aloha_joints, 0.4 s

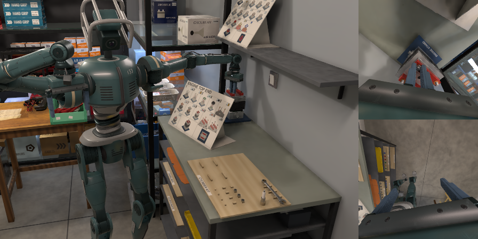R joints 135 63 -102 109 -61 110 -131, 359 -298 418, 0 0 -100, 0 -100 0, 110. L joints 85 111 -89 42 95 -89 -148, 50 812 200, 2 -1 -100, -98 -19 -1, 12. Torso joints 488. Base. Camera 1442 -601 842, -75 54 -40, 58 82 1
[1.483, 1.936, -1.549, 0.729, 1.653, -1.553, -2.586, 0.11, 2.360, 1.101, -1.775, 1.899, -1.059, 1.927, -2.286, 1.00, 0.488, 0.000, 0.000, 0.000]

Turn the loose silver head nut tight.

[1.485, 1.933, -1.549, 0.723, 1.651, -1.557, -2.732, 0.06, 2.360, 1.101, -1.775, 1.899, -1.059, 1.927, -2.287, 1.00, 0.488, 0.000, 0.000, 0.000]
